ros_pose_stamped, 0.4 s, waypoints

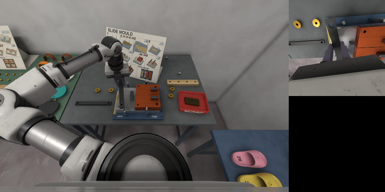R 674 133 125, 1 1 -100, 16 -99 -1, 24. Base. Head 0 54. Camera 243 0 609, 58 0 -81, 0 -100 0
pose: {position: {x: 0.6738, y: 0.1326, z: 0.1252}, orientation: {x: -0.997, y: -0.080, z: -0.004, w: 0.005}}
gripper: {position: 0.0236}
base: {forward: 0.0000, left: 0.0000, turn_left: 0.000}
head: {pan: 0.001, tilt: 0.949}

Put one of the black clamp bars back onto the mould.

pose: {position: {x: 0.6715, y: 0.1061, z: 0.1123}, orientation: {x: -1.000, y: -0.001, z: -0.002, w: 0.003}}
gripper: {position: 0.0000}
head: {pan: -0.001, tilt: 0.948}
